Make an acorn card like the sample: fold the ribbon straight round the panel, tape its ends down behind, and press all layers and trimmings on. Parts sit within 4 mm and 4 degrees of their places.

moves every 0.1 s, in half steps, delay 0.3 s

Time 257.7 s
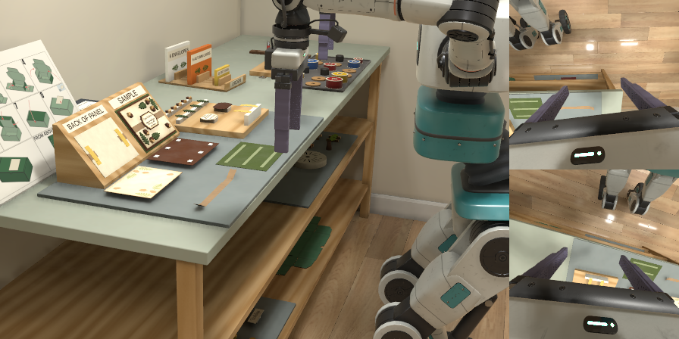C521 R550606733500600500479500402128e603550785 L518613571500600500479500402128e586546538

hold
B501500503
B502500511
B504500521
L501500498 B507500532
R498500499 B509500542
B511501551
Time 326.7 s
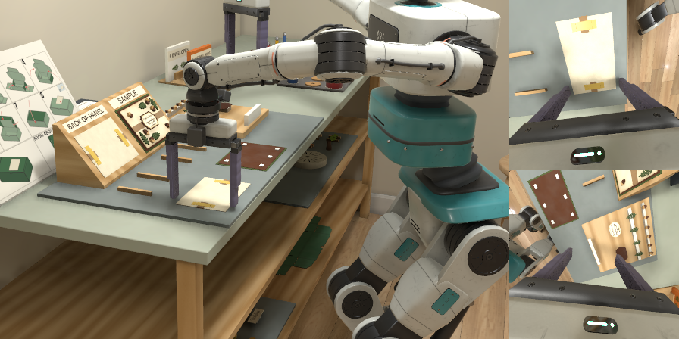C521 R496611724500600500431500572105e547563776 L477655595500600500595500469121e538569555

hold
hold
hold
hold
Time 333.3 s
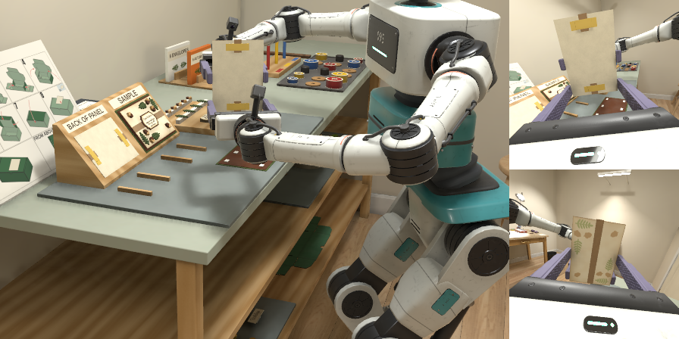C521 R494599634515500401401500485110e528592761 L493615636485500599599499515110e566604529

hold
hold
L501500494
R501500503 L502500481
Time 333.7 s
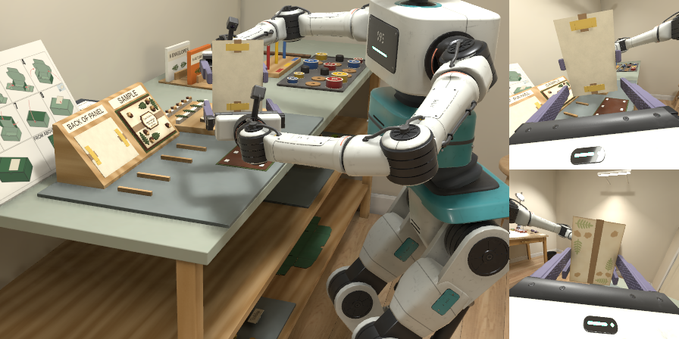C521 R494599634515500401401500485110e528592761 L493615636485500599599500515126e566604529

R500500509 L507500459
R498500517 L509500436
R499506520507500499500 L513500433495500497500
R506518519519500498500 L514498449487500489500
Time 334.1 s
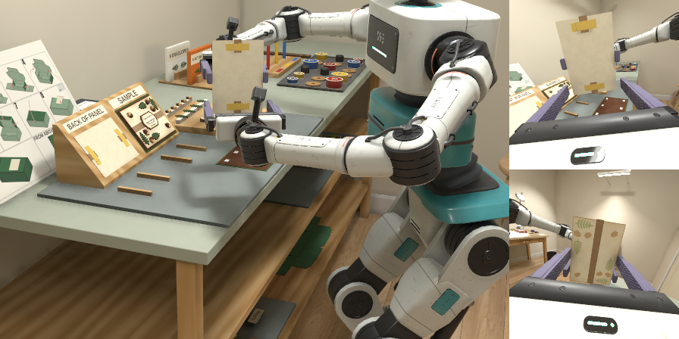C521 R494599635515500401401500485110e528592762 L494615633485500599599500515126e567604528

R518534522536500495500 L519496451475500479500
R526554533554502493500 L526496433459498466500e536418471
R531566542566506492500 L533496414449492459500
R534570545571508492500 L537494405446488456500
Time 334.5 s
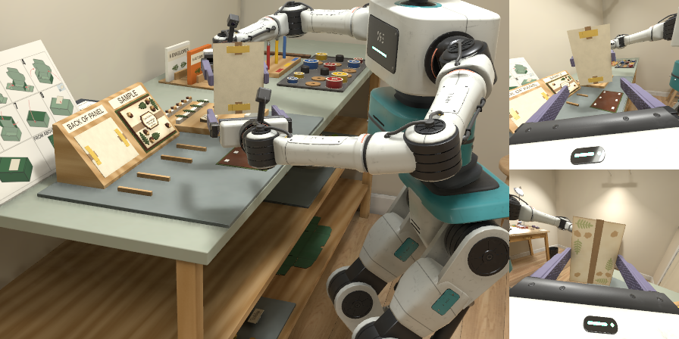C521 R495602639515509402401503485110e530589764 L497614621485507599599495516126e574600523

R532572544573510491500e505394480 L538496403444482455500
R532572544574512494500e500386460 L537496402441478458500
R533572547573516496500e494396444 L537496402441476460500
R532572549572518497500e484418432 L537496402442474463500
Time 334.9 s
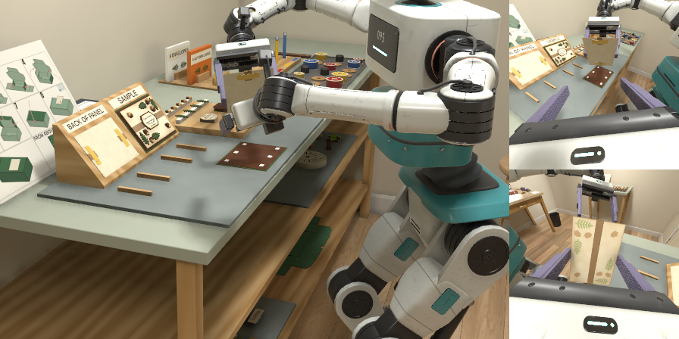C521 R502616648512554417401514495110e533571767 L504613601486548587592474529126e583583518

R530572548572518499500e472440420 L537496402441470467500
R530570544570520503500e467446399 L537496402439468470500
R527566540564520505500e466458392 L537496405439466475500
R522560533551516505500e467480404 L538496409441466480500
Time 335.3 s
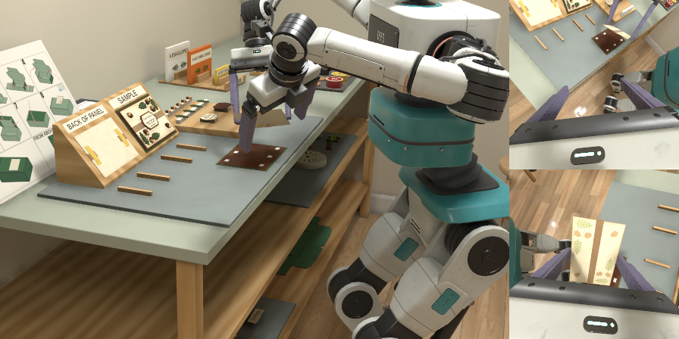C521 R509632658507589456402515515110e532549756 L512612580491583556574469559126e588574517

R516548521531510504500e475498432 L531496424450470484500
R507532508513506502500 L521496448465480490500
R502518501 L511498472480490495500
L505500489
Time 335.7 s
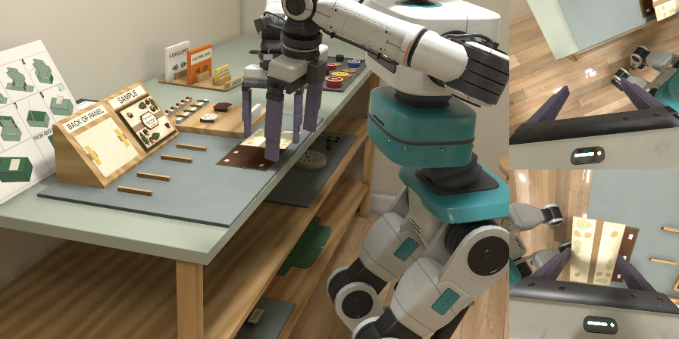C521 R514645666501600494405502530110e525541734 L519611561496598518554487583126e587567518

L501500498496500498500
hold
hold
R479504507
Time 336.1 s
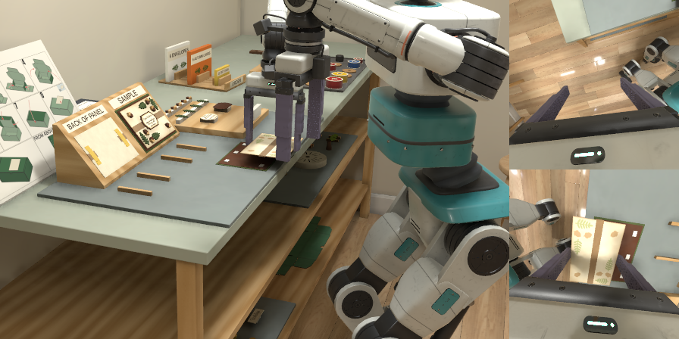C521 R515650667500600500405500532110e523542730 L522611554499600501544500590126e586565519

R458510513e490528520
R447520518e484544523
R447528518e484540514
R466526510e488530507
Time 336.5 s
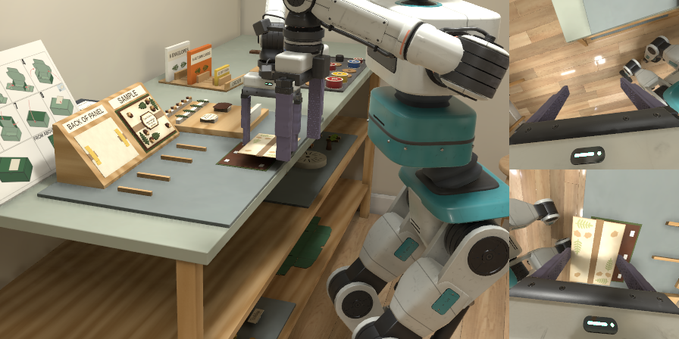C521 R512650668500600500405500532110e522543730 L523611553500600500544500590126e585565519

R489518504e492520503
R500508500e496510503
R500502500
hold
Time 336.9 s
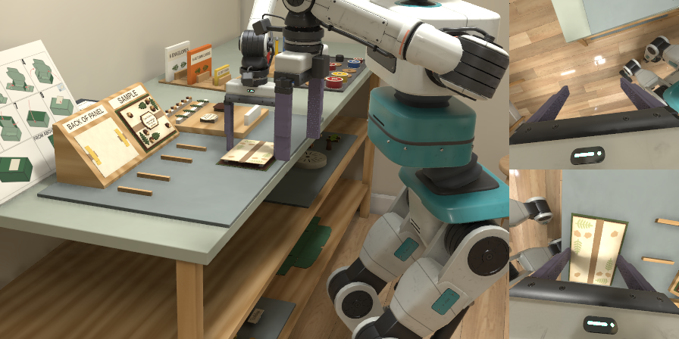C521 R503656671500600500405500532110e519551734 L522611554500600500544500590126e585565519

hold
R500500500500498500500
R499500502500498500510
R499500502500500500508
hold
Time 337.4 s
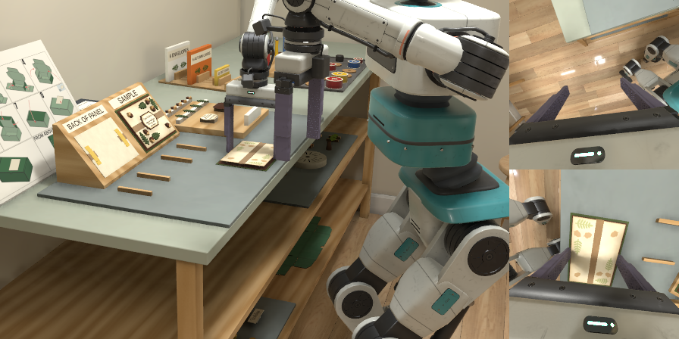C521 R503656671500600500405500532110e519552735 L522611554500600500544500590126e585565519

hold
hold
R500494500
R500488500
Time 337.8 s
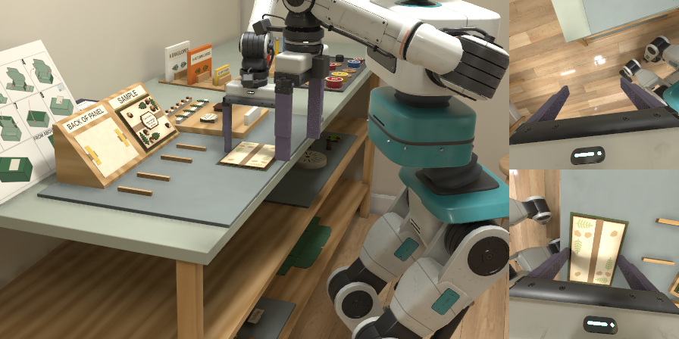C521 R502656671500600500405500532118e519552735 L522611554500600500544500590126e585565519

R501490498
R501496498500500500460
R500498500500500500460
R500498500500500500460
hold
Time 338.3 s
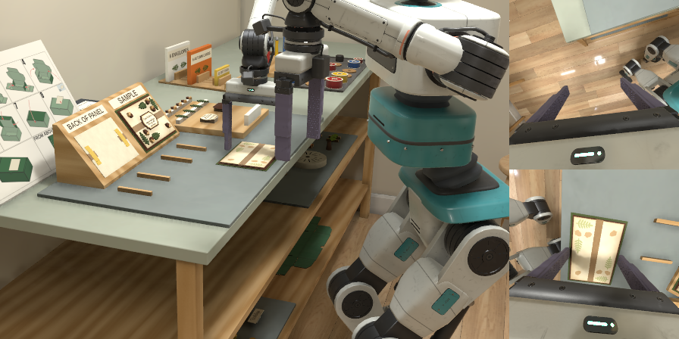C521 R503655671500600500405500532118e519552735 L522611554500600500544500590126e585565519

R500500500500500500471
hold
hold
hold
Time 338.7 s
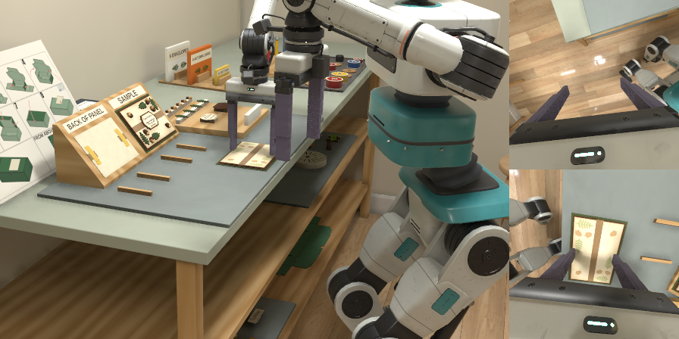C521 R503654671500600500405500532080e519552735 L522611554500600500544500590126e585565519

R500502500
R500512500
R500520500
R500514500
L500502500
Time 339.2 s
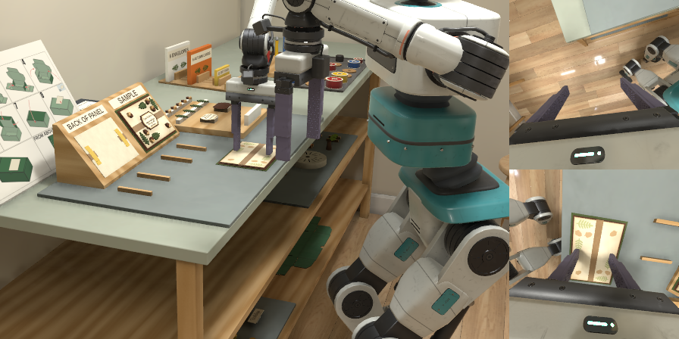C521 R503654671500600500405500532072e519552735 L522611554500600500544500590126e585565519

hold
hold
R500500500
R500490500500500500523
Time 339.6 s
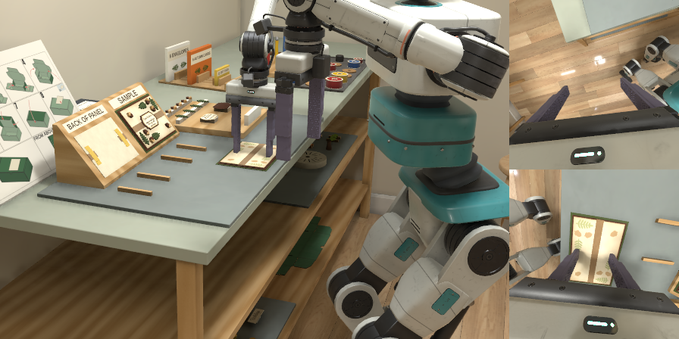C521 R503656671500600500405500532072e519553735 L523611554500600500544500590126e585565519

R501488498
R501492498500500500540
R498498499500500500540
R498500499500500500532
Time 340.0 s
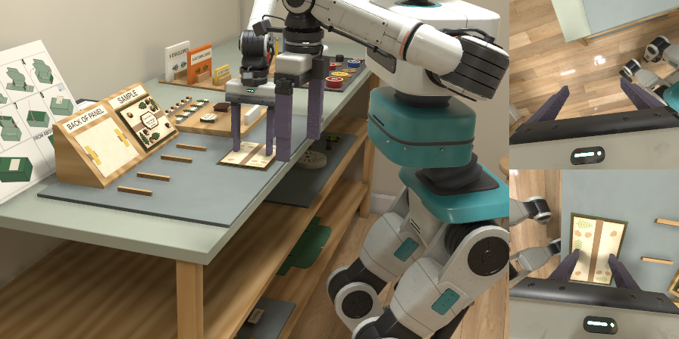C521 R503655671500600500405500532072e519552735 L522611554500600500544500590126e585565519

hold
hold
hold
hold
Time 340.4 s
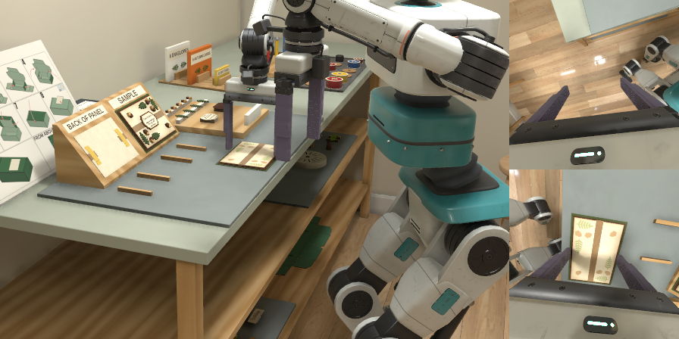C521 R502654670500600500405500532112e519552735 L522611554500600500544500590126e585565519

R500506500
R500512500
R500512500
R500508500
hold
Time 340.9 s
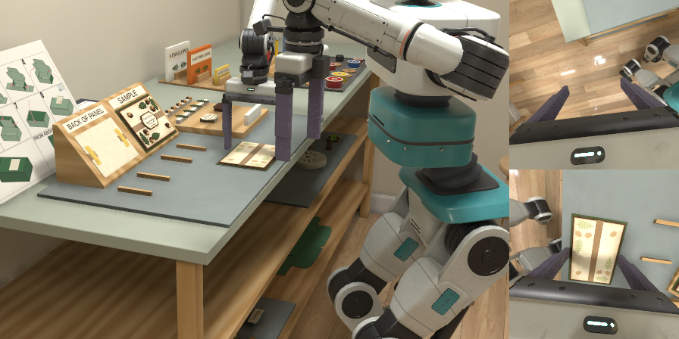C521 R503655670500600500405500532119e519552735 L522611554500600500544500590126e585565519

R500500500500500500487
hold
hold
hold
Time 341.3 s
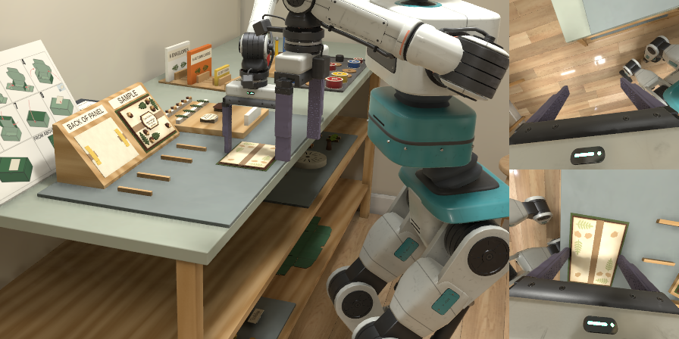C521 R503656670500600500405500532119e518553735 L522611554500600500544500590126e585565519

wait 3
R500498500
R500494500
R500488500
R500486500
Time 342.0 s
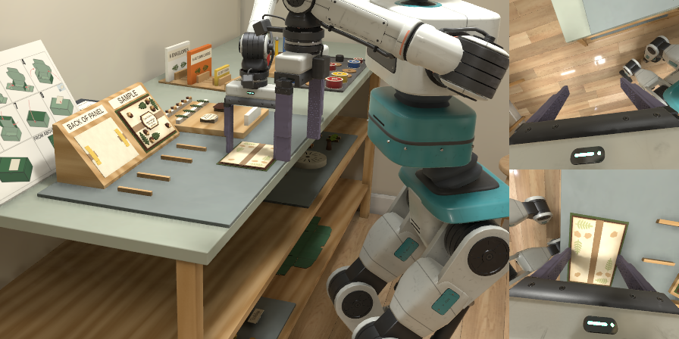C521 R503656670500600500405500532110e518553735 L522611554500600500544500590126e585565519

R500484500
R500482500
hold
hold
